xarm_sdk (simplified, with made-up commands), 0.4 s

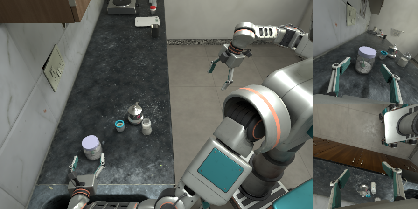R 423 85 249, 14 20 -97, -99 1 -14, 112. L 374 784 83, 91 -34 -25, -34 -94 1, 106. Camera -219 725 986, 62 -29 -73, -43 -90 -1
right.set_servo_cartesian([423.5, 85.5, 249.0, -172.0, 11.6, -89.1])
right.set_gripper_position(660)
left.set_servo_cartesian([373.5, 783.8, 83.5, 177.8, -75.3, -18.0])
left.set_gripper_position(625)

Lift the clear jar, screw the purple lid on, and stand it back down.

right.set_servo_cartesian([423.4, 85.4, 249.0, -172.0, 11.6, -89.1])
left.set_servo_cartesian([362.0, 787.7, 89.5, 177.5, -75.8, -17.7])
